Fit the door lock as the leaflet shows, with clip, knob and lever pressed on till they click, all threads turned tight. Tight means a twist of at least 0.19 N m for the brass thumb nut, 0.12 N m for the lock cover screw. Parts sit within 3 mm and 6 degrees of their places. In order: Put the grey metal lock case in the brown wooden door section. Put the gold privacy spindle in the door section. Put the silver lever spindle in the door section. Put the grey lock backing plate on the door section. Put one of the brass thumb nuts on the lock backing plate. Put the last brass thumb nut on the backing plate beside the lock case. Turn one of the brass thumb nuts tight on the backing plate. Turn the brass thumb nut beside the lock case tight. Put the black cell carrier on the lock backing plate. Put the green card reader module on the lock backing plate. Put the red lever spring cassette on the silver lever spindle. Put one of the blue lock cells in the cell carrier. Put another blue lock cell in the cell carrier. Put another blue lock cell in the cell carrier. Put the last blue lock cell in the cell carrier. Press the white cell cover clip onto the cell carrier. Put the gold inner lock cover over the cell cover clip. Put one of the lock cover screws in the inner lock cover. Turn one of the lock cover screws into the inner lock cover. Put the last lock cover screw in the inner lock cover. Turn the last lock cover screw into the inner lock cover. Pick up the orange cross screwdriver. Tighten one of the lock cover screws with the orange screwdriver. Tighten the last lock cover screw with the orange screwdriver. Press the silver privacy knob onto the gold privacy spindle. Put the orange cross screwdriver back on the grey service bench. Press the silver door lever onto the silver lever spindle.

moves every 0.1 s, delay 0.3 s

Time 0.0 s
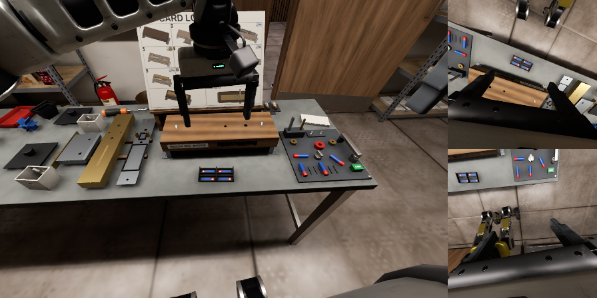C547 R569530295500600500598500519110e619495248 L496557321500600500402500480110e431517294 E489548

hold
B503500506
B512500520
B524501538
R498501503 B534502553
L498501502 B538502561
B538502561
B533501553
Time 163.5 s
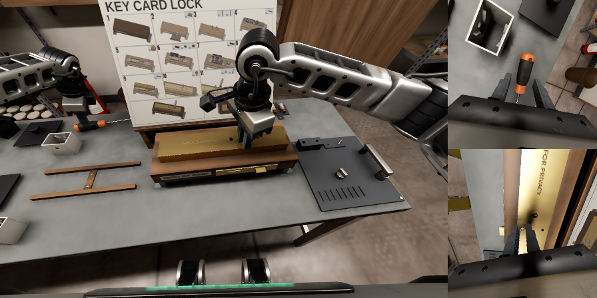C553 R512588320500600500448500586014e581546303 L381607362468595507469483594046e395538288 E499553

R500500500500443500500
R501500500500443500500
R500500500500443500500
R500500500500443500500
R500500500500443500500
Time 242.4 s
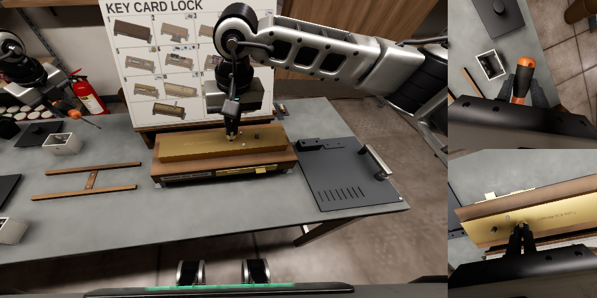C553 R504582325500600500401500487007e574536307 L379591356481596521540488591033e380532271 E499553

L497529510502472501500
L499530504501488501500
L499530500
L500528500
L501525500
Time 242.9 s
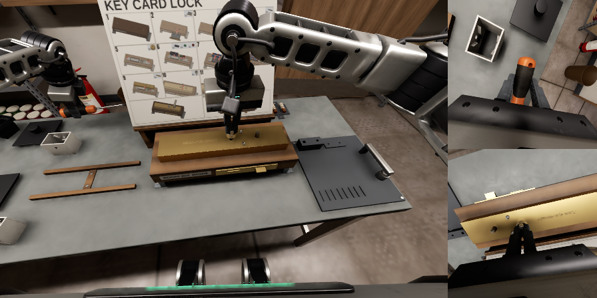C553 R504581325500600500401500487007e573536307 L377601364469595507471483594033e395536288 E499553

L500521500
L501515500
L501509500
L500504500
hold
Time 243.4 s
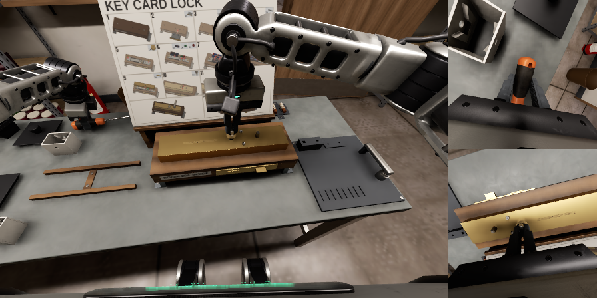C553 R504581325500600500401500487007e573536307 L377615364468595507470483594033e400543291 E499553

hold
hold
R500502500500501500500
R500504500
R500505500 L500500500
R500505501
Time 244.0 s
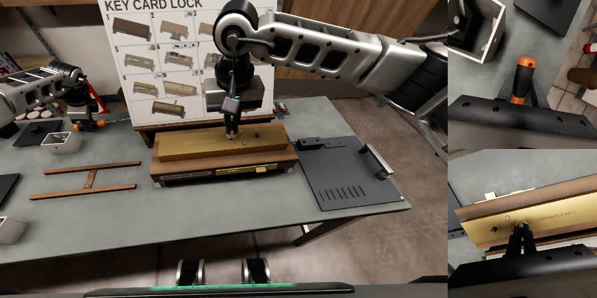C553 R504581325500600500401500487007e573536307 L377617364468595507470483594033e401544291 E499553

R500505501
R500505500
hold
hold
hold
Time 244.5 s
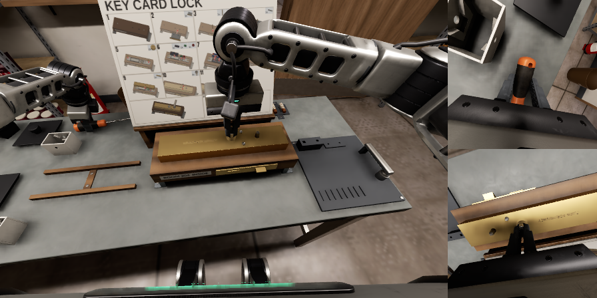C553 R504583325500600500401500488007e573537307 L377617364468595507470483594033e401544291 E499553

R500502500
R500504500
R500506500
R500508500
R501510500
R501511500 L500501501500499500500
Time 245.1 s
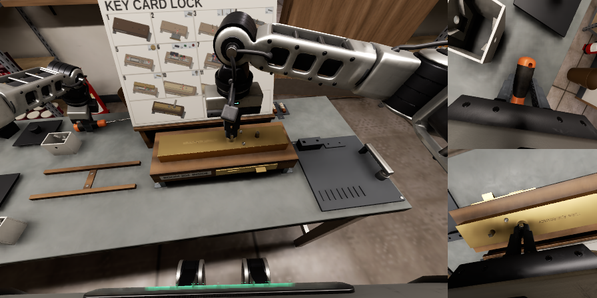C553 R504585325500600500401500488007e574538307 L377617364468595507470483594033e401544291 E499553

R500511501
hold
R500508500 L500500501
R500504500
R500501500
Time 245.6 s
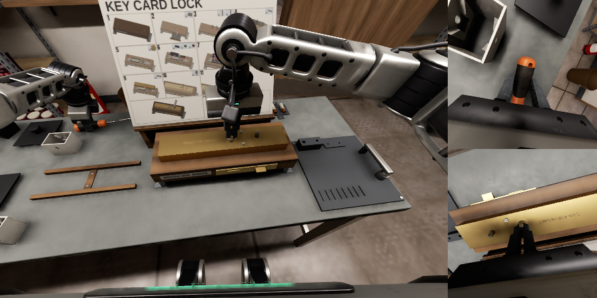C553 R504585325500600500401500488007e574538307 L377617364468595507470483594033e401545292 E499553

R500498500
R500497500
hold
hold
R500498500 L500500500500500500510
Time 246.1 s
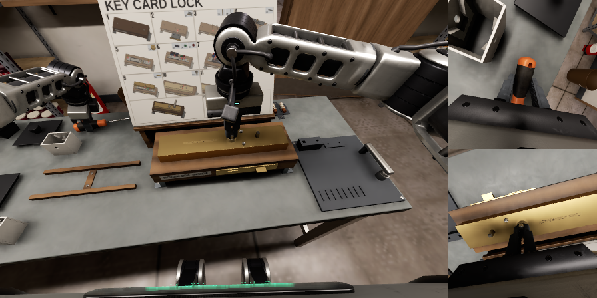C553 R504585325500600500401500488007e574538307 L377616364468595507470483594033e401544291 E499553

R500500501500500500513 L500500500500500500513
hold
R500500500
hold
R500499499
R501493500 L502495499
R503486500 L504487498
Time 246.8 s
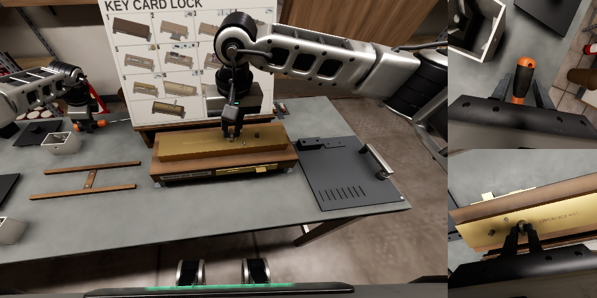C553 R504585325500600500401500488020e574538307 L377617364468595507470483594046e401544292 E499553

R517484498 L507474498
R534487496 L509464496500500499500
R547494496 L509459490499501496500
R551501495500500500512 L505460482498503492500
R552507494 L503465473497504488500
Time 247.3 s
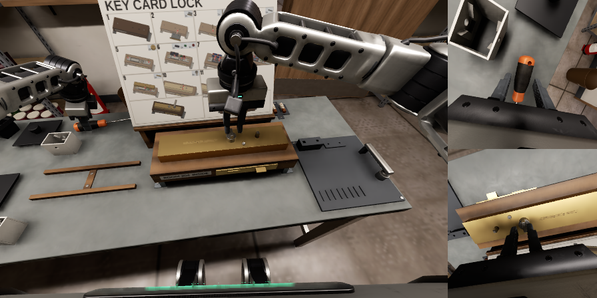C553 R507580325500600500401500488020e576536306 L378611364468595507470483594046e398541290 E499553

R552509494 L504470466496505485500
R552510495 L505473465495505485500
R552512495 L504476468495505486524
R552513495 L503482477497504490500
R552513495e531497462 L502489485498502494500
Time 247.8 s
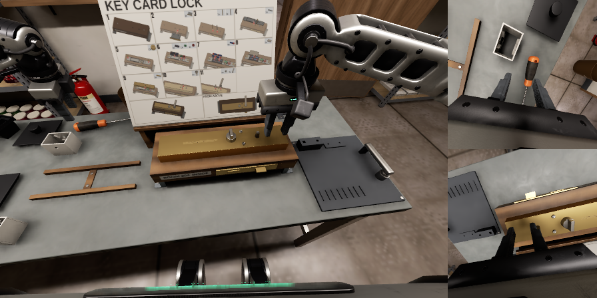C553 R534581322500600500401500488032e600536294 L382591353484599505473491596046e385532278 E499553

R552513495e528494461 L501495493
R552514494 L500499498499500498500
R551513494
R551512495
R552513495500499500500
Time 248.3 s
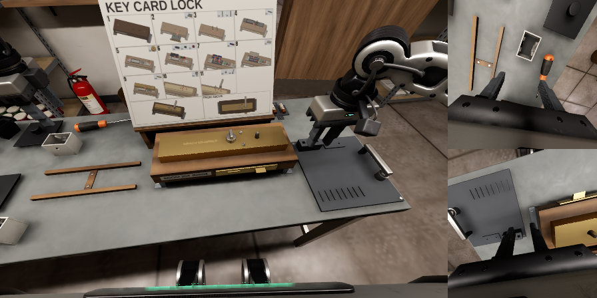C553 R561588319500600500401500488032e618536274 L383583342499600501478499597070e379530270 E499553

R552514495
R551513495
R551513495
R550513495
R546512496
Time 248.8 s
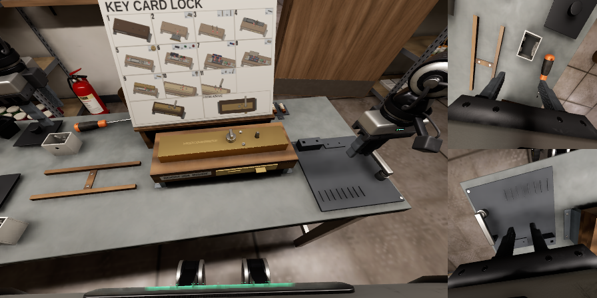C553 R586594317499600500401499487032e627534255 L383583342500600500478500597070e379530270 E499553

R533512497
R518511498
R507507499
hold
hold
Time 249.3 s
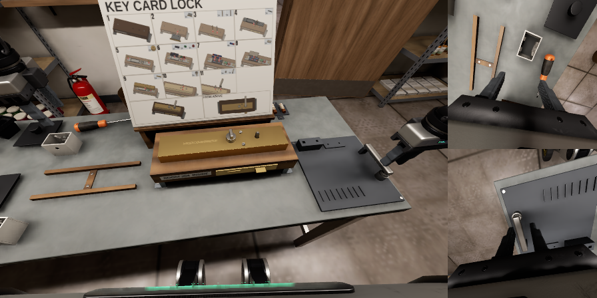C553 R613602314499600500401499487032e629531245 L383583342500600500478500597070e379530270 E499553

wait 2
R500504500
R500508500500501500500
R500512499
R500513499500501500500
R500511500
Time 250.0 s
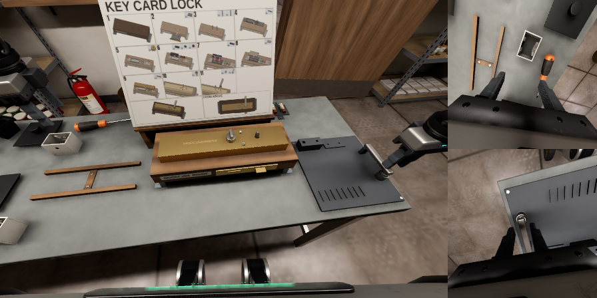C553 R615604314500600500401500487032e629531245 L383583342500600500477500597070e379530270 E499553

R500509501
hold
R500502500
hold
R500500500500500500468
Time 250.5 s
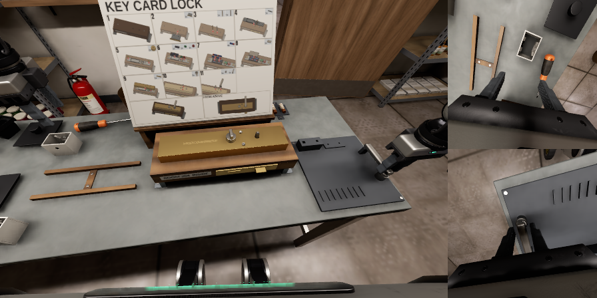C553 R615610314500600500401500488032e629532246 L383583342500600500477500597070e379530270 E499553

R500500500
hold
hold
hold
hold
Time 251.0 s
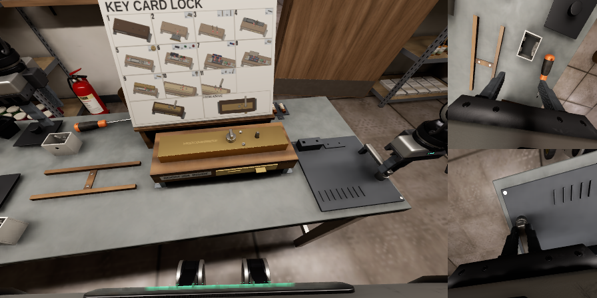C553 R615610314500600500401500488017e629533246 L383583342500600500477500597070e379530270 E499553

R500492500
R499483500
R492472502
R482466503
R467470505
R455479507
R450484508
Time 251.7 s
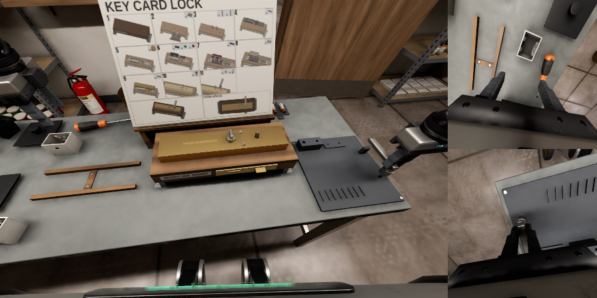C553 R613602314500600500401500488017e629531245 L383583342500600500477500597070e379530270 E499553

R449484509e494503528
R449484508
R449484508
R449485508
R449484508
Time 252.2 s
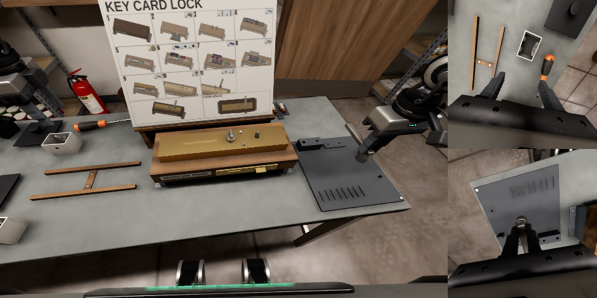C553 R591592317500600500401500488017e627533255 L383583342500600500477500597070e379530270 E499553

R449484508500499500500
R449484508
R449484508
R449485509
R449486509e465493536
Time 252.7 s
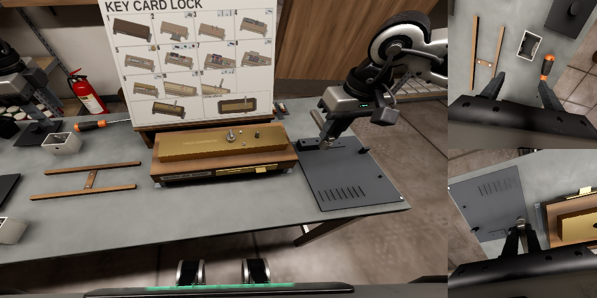C553 R561582322500600500401500488017e618535274 L383583342500600500477500597070e379530270 E499553

R449487508e463492533
R450489508
R453493507
R466499505
R481504503
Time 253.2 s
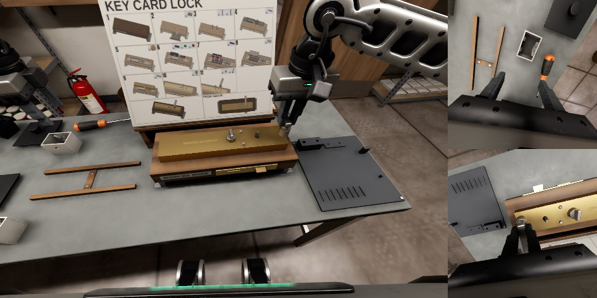C553 R537575326500600500401500488017e600533294 L383583342500600500477500597070e379530270 E499553

R492504502
hold
R500500500
hold
hold
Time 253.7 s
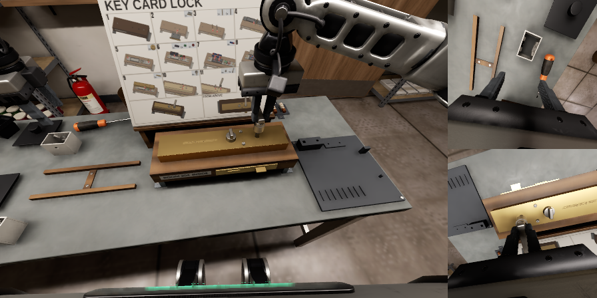C553 R521575329500600500401500488017e587532302 L383583342500600500477500597070e379530270 E499553

R500502500
R500504500
R501505500
R500505500
R500505500
R500504500
R500502500
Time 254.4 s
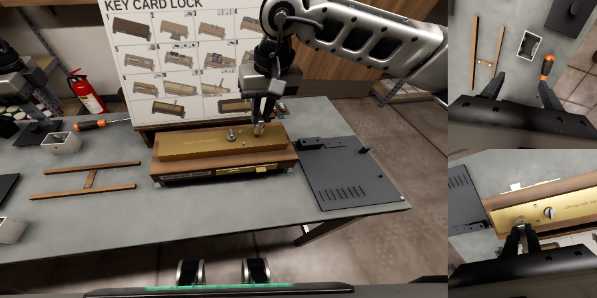C553 R521576329500600500401500488017e587533302 L383583342500600500477500597070e379530270 E499553

hold
hold
R500503500
R500505500
R500507500
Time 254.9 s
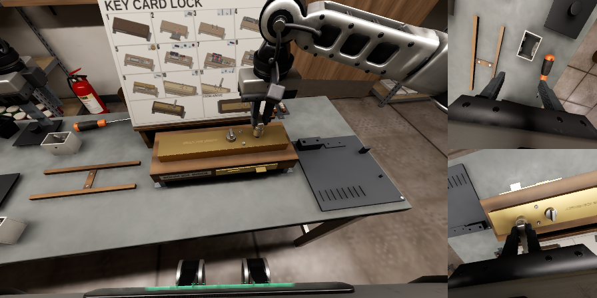C553 R521578329500600500401500488017e587534302 L383583342500600500478500597070e379530270 E499553

R500507500
R500507500
R500507500
R500509500
R500511500
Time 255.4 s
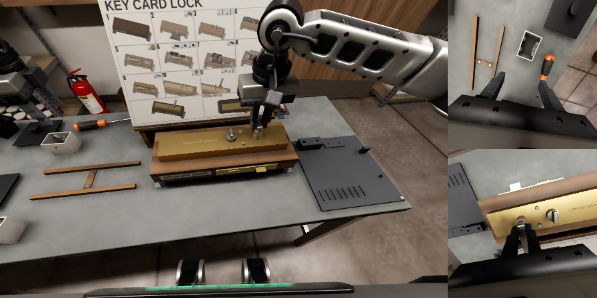C553 R521581329500600500401500488017e588535302 L383583342500600500478500597070e379530270 E499553

R500512500
hold
R500508500
R500504500
R500501500
R500498500
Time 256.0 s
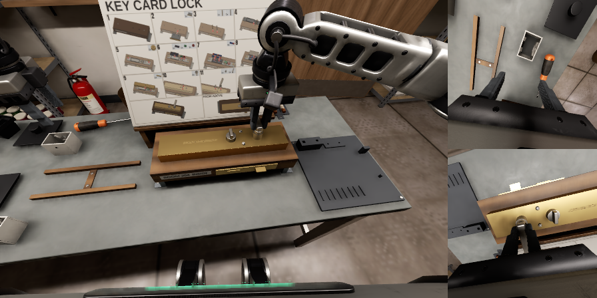C553 R521581329500600500401500488017e588536302 L383583342500600500477500597070e379530270 E499553

R500497500
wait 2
R499498501
R499500501500500500513
hold
L500501500
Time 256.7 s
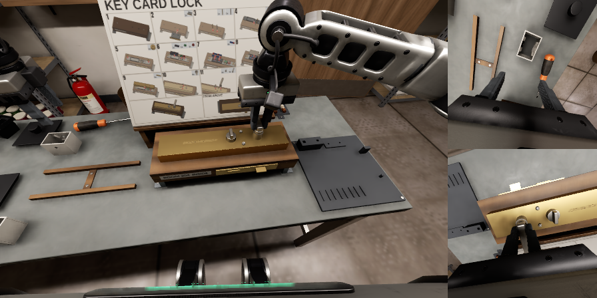C553 R521581328500600500401500488017e588536302 L383583342500600500477500597070e379530270 E499553

hold
hold
hold
R500499500
R500492500
R503484500
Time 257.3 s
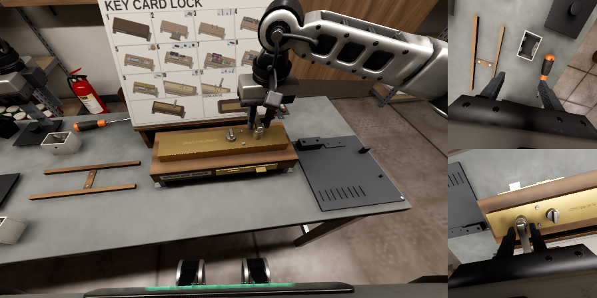C553 R521581329500600500401500488030e588536302 L383583342500600500478500597070e379530270 E499553

R519482502
R537484504
R550490506
R554494507499500500540
R554496507
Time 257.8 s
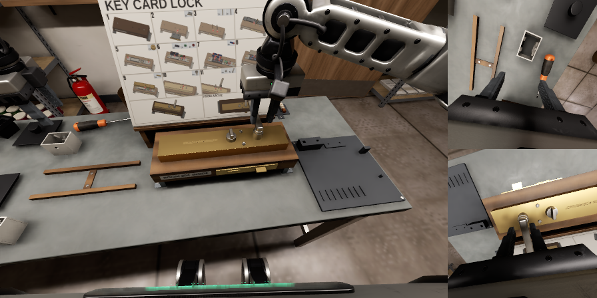C553 R524575329500600500401500488030e590533301 L383583342500600500477500597070e380530270 E499553

R551497506
R540497504
R526498503
R512499502
hold
